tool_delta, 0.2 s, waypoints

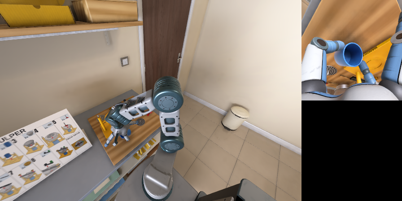R -191 629 373, -7 97 23, -66 -22 72, 54, tips 0 -36 158, 121 0 141, 0 37 157, -121 0 141. Base. Camera 702, 0 66 75, 100 0 0

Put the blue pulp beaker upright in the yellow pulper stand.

R500493485513506500485t500503500i497500503m500497499r503500503
